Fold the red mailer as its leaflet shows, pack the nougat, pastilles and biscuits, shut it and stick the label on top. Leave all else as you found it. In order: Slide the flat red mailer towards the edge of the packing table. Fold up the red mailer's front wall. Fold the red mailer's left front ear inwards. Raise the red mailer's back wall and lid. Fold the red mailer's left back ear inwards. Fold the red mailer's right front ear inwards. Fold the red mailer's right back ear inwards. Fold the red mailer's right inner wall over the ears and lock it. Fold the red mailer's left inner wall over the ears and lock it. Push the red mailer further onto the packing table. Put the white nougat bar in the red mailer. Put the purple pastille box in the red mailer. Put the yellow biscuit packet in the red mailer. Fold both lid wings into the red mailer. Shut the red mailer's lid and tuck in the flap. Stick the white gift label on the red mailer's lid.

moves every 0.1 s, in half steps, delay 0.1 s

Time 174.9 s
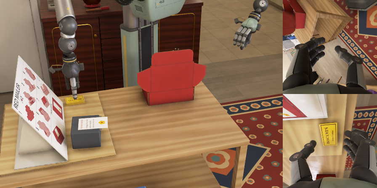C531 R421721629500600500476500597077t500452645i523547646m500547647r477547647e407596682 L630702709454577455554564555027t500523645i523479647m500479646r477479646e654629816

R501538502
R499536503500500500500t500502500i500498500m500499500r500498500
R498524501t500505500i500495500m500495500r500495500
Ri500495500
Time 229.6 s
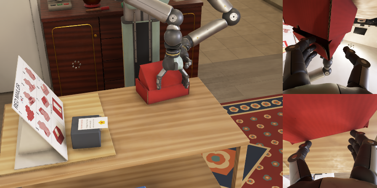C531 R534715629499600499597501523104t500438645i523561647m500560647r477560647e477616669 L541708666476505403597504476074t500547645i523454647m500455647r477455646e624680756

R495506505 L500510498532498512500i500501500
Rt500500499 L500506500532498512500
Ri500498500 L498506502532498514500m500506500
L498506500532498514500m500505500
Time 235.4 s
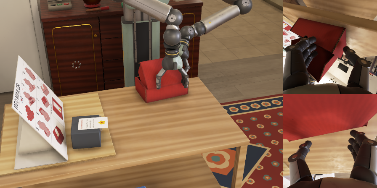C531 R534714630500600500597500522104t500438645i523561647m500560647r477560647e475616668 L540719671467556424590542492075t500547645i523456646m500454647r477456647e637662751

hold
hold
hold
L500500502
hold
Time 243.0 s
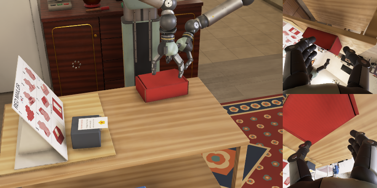C531 R529703636498598482597497476105t500437645i523561647m500560647r477560647e464603667 L545717691462556427589542486075t500547645i523455646m500454647r477455646e643655766

L529460463507514465500t500490500i500510500m500510500r500510500
R498502502 L534468462509516461500t500488500i500511500m500511500r500511500
L536478462509518461500t500488500i500512500m500511500r500512500e505434430
L538482462509518461500t500488500i500512500m500512500r500512500e496438416
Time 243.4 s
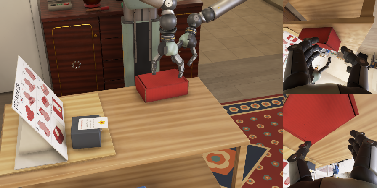C531 R529703636498598482597497476105t500437645i523561647m500560647r477560647e464603667 L551710684469567433595523478057t500538645i523464647m500463647r477464646e647644760

L538482460514520460500t500488500i500512500m500512500r500512500e484446403
L541482457516522456500t500488500i500512500m500512500r500512500e475448396
L543482453519526453500t500488500i500512500m500512500r500512500
L546478448522532447500t500488500i500512500m500512500r500512500
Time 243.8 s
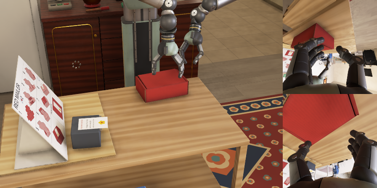C531 R529703636498598482597497476105t500437645i523561647m500560647r477560647e464603667 L560706675481580443593496464030t500525645i523478647m500477647r477478647e644633742

L547476446526536446500t500495498i500502499m500503499r500502499e446434398
L547476446530538449500t500499500i500501500m500502500r500501500e440412405
L550474442532536451500t500498500i500503500m500503500r500502500e434400416
L557470435530530461500t500496500m500504500r500504500e440400440
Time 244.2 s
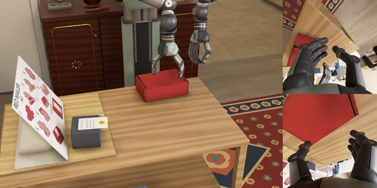C531 R529703636498598482597497476105t500437645i523561647m500560647r477560647e464603667 L572701663502592460574472439013t500516644i523486646m500486647r477486646e634618722

L554472441521522475500t500496500e452418464
L533484466510512488500t500492497i500504498m500505498r500504498e476456485
Lt500501500i500501500m500501500r500499500e487484492
Lt500500501r500499500
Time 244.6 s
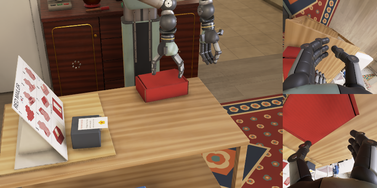C531 R529703636498598482597497476105t500437645i523561647m500560647r477560647e464603667 L583695651516595473556469423004t500512644i523490646m500490646r477490646e625602713

L496500501t500494498i500503499m500503499r500503499
Lt500487494i500507497m500507497r500507498 B501502501
Lt500501501i500499501m500499501r500500501 B508510505
Lm500497501 B517522511
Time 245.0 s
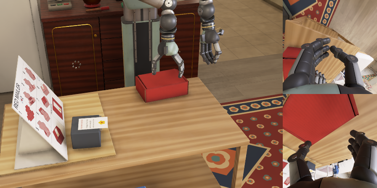C531 R529702636498598482597497476105t500437645i523561647m500560647r477560647e465603667 L583695651516595474556469423000t500507643i523494645m500493645r477493645e625601713

Lm500498501 B525531516
Li500498500 B526533517
B521527513
B511514507
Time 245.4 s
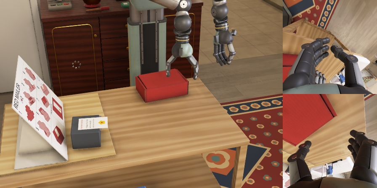C531 R549703630499598482598497480105t500437645i523561647m500560647r477560647e483603659 L602696647517595474559469426003t500511645i523491647m500490647r477491646e640602711

hold
hold
hold
hold
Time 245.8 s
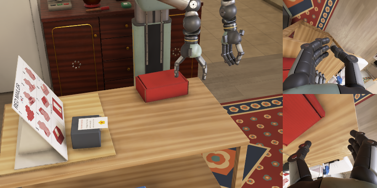C531 R553702630500598482598497481105t500437645i523561647m500560647r477560647e487602656 L606694647518595474560469426004t500512645i523490646m500490647r477491646e645601711

hold
hold
hold
hold
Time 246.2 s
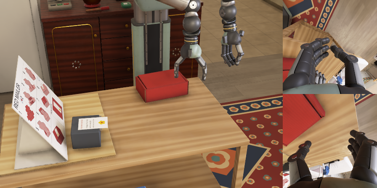C531 R555703629499598482598498481105t500437645i523561647m500560647r477560647e488603656 L607696647517595475560470426004t500512645i523490646m500490647r477491646e645602711

hold
E499500
E486494
E458482
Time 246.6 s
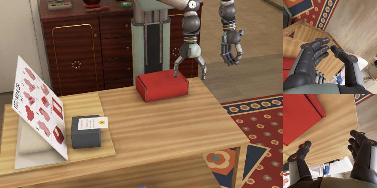C531 R554702629499598482598497481105t500437645i523561647m500560647r477560647e488603656 L607695647517595474560469426004t500512645i523490646m500490647r477491646e645601711

E425467
E401457
E394454
E407460
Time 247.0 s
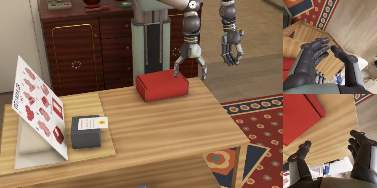C531 R554703629499598482598497481105t500437645i523561647m500560647r477560647e488603656 L607695647517595474560469426004t500512645i523490646m500490647r477491646e645601711

E439474
hold
hold
hold
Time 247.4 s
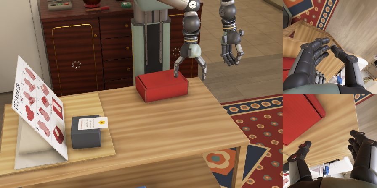C531 R554703629499598482598497481105t500437645i523561647m500560647r477560647e488603656 L607695647517595474560469426004t500512645i523490646m500490647r477491646e645601711

hold
hold
hold
R471500462487514492500t500502500i500499500m500499500r500499500
R446498422474532486500t500505500i500495500m500496500r500495500
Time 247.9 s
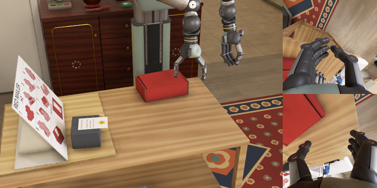C531 R554702628500598481598496480105t500438645i523561647m500560647r477560647e488603656 L607695647517595474560469426004t500512645i523490646m500490647r477491646e645601711

R436498411467548484500t500508500i500492500m500492500r500492500
R442498417465562485500t500511500i500490500m500490500r500490500
R448498421465568485500t500509500i500489500m500489500r500489500e495512498
R450498420464570483500t500507500i500489500m500489500r500489500e510514498
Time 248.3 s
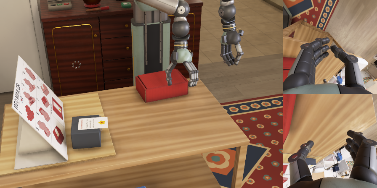C531 R541702609498591458582477447087t500446645i523552647m500551647r477551647e478605654 L606695647517595474560469426004t500512645i523490646m500490647r477491646e645601711

R451500422464568483500t500506500i500489500m500488500r500489500
R448500421462568482500t500506500i500489500m500488500r500488500
R446498422461564480500t500507500i500490500m500495500r500495500
R445500418460566478500t500509500i500495500m500495500r500495500
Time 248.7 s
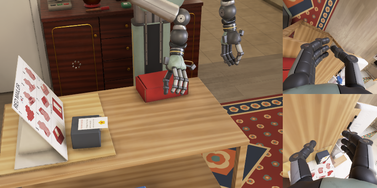C531 R530701591483577439543450425067t500453645i523538647m500538647r477538647e480610654 L607695647517595474560469426004t500512645i523490646m500490647r477491646e645601711

R445498412460566478500t500509500i500496500m500496500r500496500
R449498412463562479500t500509500
R457498435473548484500t500507499i500494499m500495499r500495499
R469500456484532491500t500501500i500499500m500499500r500499500
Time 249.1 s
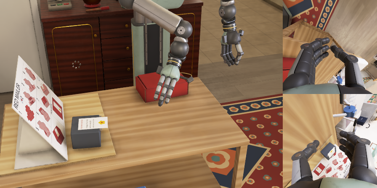C531 R519700571463564433498427432054t500462645i523534647m500534647r477534647e488620655 L607695647517595474560469426004t500512645i523490646m500490647r477491646e645601711

R477498466487524494500t500502500e542538515
R478498468487524494500e547542519
R477500466489524493500e563544526
R462500471487528492500e565542534
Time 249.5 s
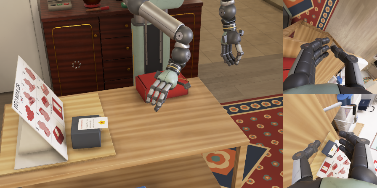C531 R514700563453560435481422441051t500464645i523533647m500533647r477533647e497628658 L607695647517595474560469426004t500512645i523490646m500490647r477491646e645601711

R425498487477544489500e538532522
R392498501471554489500e496520499
R372502517474554492500e448512479
R367498525483544495500e409506467
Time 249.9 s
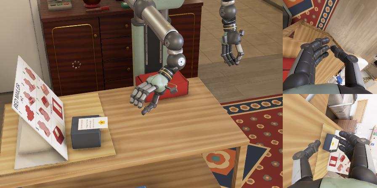C531 R497699560436554445459416465050t500465645i523533647m500533647r477533647e504635662 L607695647517595474560469426004t500512645i523490646m500490647r477491646e645601711

R366494529501526497500e383500464
R387492524511512500500e395502474
R442494515e446504492
hold
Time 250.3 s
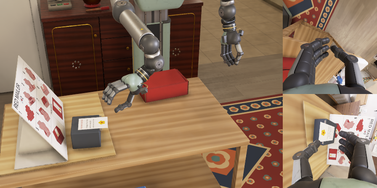C531 R471698565428554457453416473050t500465645i523533647m500533647r477533647e481636655 L606695647517595474560469426004t500512645i523490646m500490647r477491646e645601711

R504500505
hold
R499508504t500503500i500497500m500497500r500497500
R499528504t500505500i500495500m500495500r500495500e501516502
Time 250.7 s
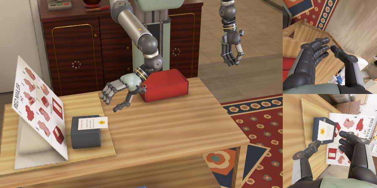C531 R471698565428554457453416473050t500465645i523533647m500533647r477533647e479637655 L607695647517595474560469426004t500512645i523490646m500490647r477491646e645601711

R502546506500498500500t500505500i500495500m500495500r500495500e496530506
R502552506t500505500i500495500m500495500r500495500e494534506
R499544504500498500500t500505500i500495500m500495500r500495500e494528506
R492534501500498500500t500505500i500495500m500495500r500495500e496518506
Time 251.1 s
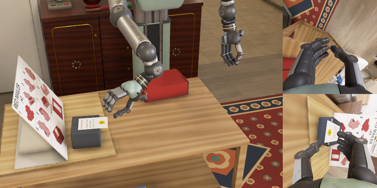C531 R472708565428554457453416472039t500470645i523527647m500527647r477527647e478642656 L607695647517595474560469426004t500512645i523490646m500490647r477491646e645601711

R483522493t500502500i500499500m500499500r500499500e499508503
R474508488t500507498i500497499m500497499r500497499e497498499
R472502487t500502500i500499500m500499500r500499500e499494496
R471498485t500504499i500498500m500498500r500498500e499494498
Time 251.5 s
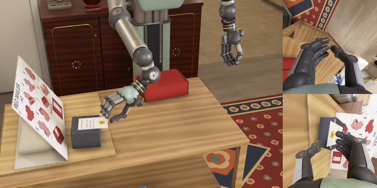C531 R468712563428554456454416472031t500475644i523523646m500524646r477524646e476645657 L607695647517595474560469426004t500512645i523490646m500490647r477491646e645601711

R472498489t500499500i500500501m500500501r500500501e499496498
R485498495t500499500e504496499
Re506498500
R499500504
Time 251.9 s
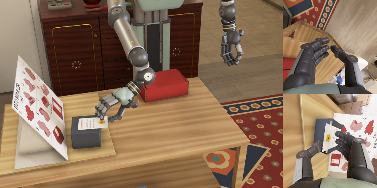C531 R464711560429554456454416472030t500475644i523523647m500523647r477523647e475644657 L607695647517595474560469426004t500512645i523490646m500490647r477491646e645601711

Rt500502500i500496499m500496499r500496499
Rt500504500i500494499m500494499r500494499
Rt500504501i500494500m500494500r500494500
Rt500504501i500495500m500495500r500495500
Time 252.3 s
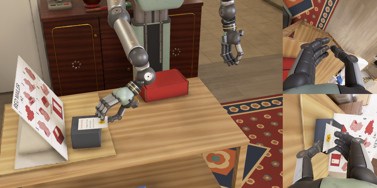C531 R464712560429554456454416472024t500477644i523519646m500519646r477520646e475644657 L607695647517595474560469426004t500512645i523490646m500490647r477491646e645601711

Rt500504500i500495500m500495500r500495500
Rt500505500i500495500m500495500r500495500
Rt500505500i500495500m500495500r500495500
Rt500505500i500495500m500495500r500495500
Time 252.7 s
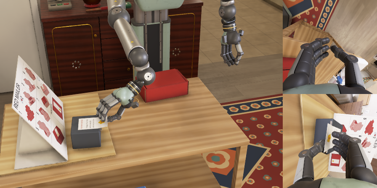C531 R464712560429554456454416472014t500482645i523513647m500514647r477514647e475644657 L607695647517595474560469426004t500512645i523490646m500490647r477491646e645601711

Rt500505500i500495500m500495500r500495500
Rt500505500i500495500m500495500r500495500
Rt500505500i500495500m500495500r500495500
Rt500505500i500495500m500495500r500495500
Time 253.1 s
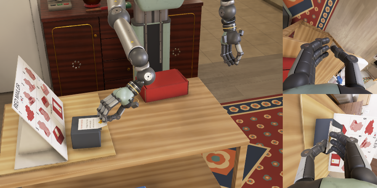C531 R464712560429554456454416472003t500487645i523508647m500508647r477508647e475644657 L607695647517595474560469426004t500512645i523490646m500490647r477491646e645601711

Rt500505498i500497498m500498499r500498499
Rt500510495i500494497m500496498r500497498
Rt500515492i500491495m500494496r500495496
hold
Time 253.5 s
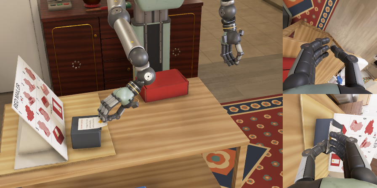C531 R464712560429554456454416472000t500489645i523508647m500506646r477504645e475644657 L607695647517595474560469426004t500512645i523490646m500490647r477491646e645601711

Rt500514493i500489495m500492496r500495498
Rm500492497
Rr500498500
hold
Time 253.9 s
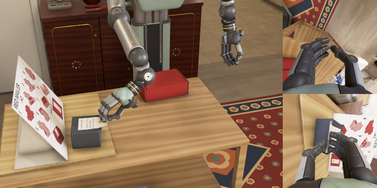C531 R464712560429554456454416472000t500490644i523507646m500505646r477500643e475644657 L607695647517595474560469426004t500512645i523490646m500490647r477491646e645601711

R498496505i500489496
R498486505
R495476504
R492470503
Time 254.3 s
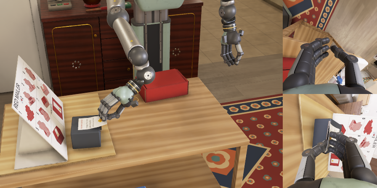C531 R463710560429554456454416472000t500490644i523507647m500505646r477500644e474644656 L607695647517595474560469426004t500512645i523490646m500490647r477491646e645601711

R491468503
R489464504t500511495i500494498r500498499
R486460503i500499499m500490495e470490494
R482450502e461496499
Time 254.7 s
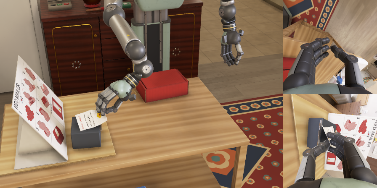C531 R462702560429554456454416472000t500493643i523501645m500506647r477499643e470641655 L607695647517595474560469426004t500512645i523490646m500490647r477491646e645601711

R480440503e461496499
R484428504e470492498
R488432502500500500500e480490499
R492462503
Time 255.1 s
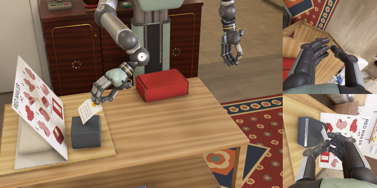C531 R458688560429555456453416472000t500494643i523502645m500507646r477499643e461640655 L607695647517595474560469426004t500512645i523490646m500490647r477491646e645601711

R499492504
hold
Rt500509496m500488495r500498499
hold
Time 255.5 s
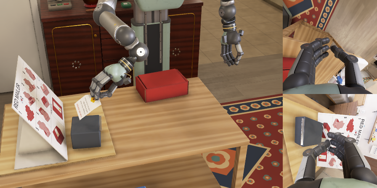C531 R457685560429555456454416471000t500494643i523502645m500507646r477499643e459640655 L607695647517595474560469426004t500512645i523490646m500490647r477491646e645601711

hold
R502500506
R504502505
R502502506
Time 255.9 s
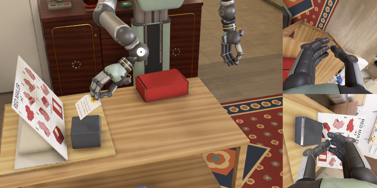C531 R458685560429555456454416471000t500494643i523502645m500507647r477498643e459640655 L607695647517595474560469426004t500512645i523490646m500490647r477491646e645601711

hold
R499500504
Ri500499500m500487494r500498499
R501472504e499496498
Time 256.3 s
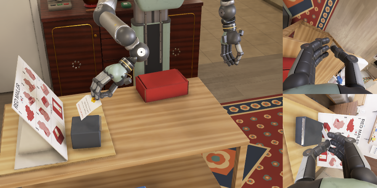C531 R458685560429555456454416471000t500494643i523502645m500507647r477498643e460640655 L607695647517595474560469426004t500512645i523490646m500490647r477491646e645601711

R501420504e494496500
R499384504e499486496
R498376507e506478494
R500374506e514468491
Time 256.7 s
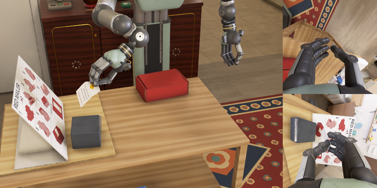C531 R458667560429555456453416471000t500494643i523503645m500506647r477498643e458640656 L607695647517595474560469426004t500512645i523490646m500490647r477491646e645601711

R500372506e514462491
R500376506e517448489
R500374506
R499404504
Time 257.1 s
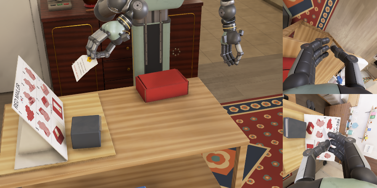C531 R458640560429555456453416471000t500494643i523503645m500506647r477498643e461633654 L607695647517595474560469426004t500512645i523490646m500490647r477491646e645601711

R499454504
hold
hold
R499502504
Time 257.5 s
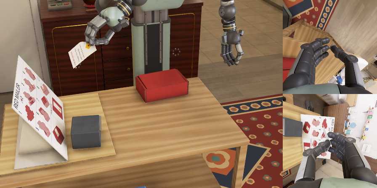C531 R458630560429554456454416471000t500494643i523503645m500506647r477498643e463626653 L607695647517595474560469426004t500512645i523490646m500490647r477491646e645601711

B499500496
B494500484
Rt500508496m500486493 B488499467
B482498452
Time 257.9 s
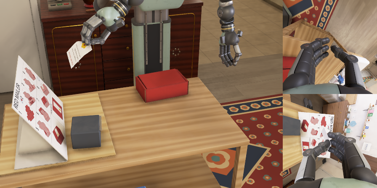C531 R451631563427554458453416473000t500494643i523503645m500506647r477498643e460626655 L603696645516595474558470424004t500512645i523490646m500490647r477491646e644601710

B478498441
B476498434
B477498435
B478498441
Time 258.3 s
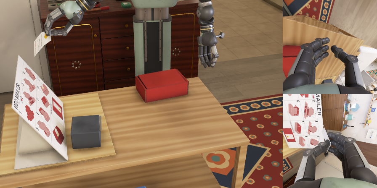C531 R411630589421554472449416482000t500493643i523503645m500506646r477498643e439626675 L575695642512595471543469415004t500512645i523490646m500490647r477491646e629601698

B482498452
B488499465
B495500483
hold
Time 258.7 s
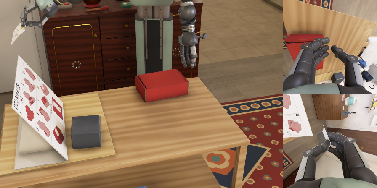C531 R386630612418555482447416489000t500493643i523503645m500506646r477498643e423626696 L555695643508595470532469410004t500512645i523490646m500490647r477491646e614601690

hold
hold
hold
hold
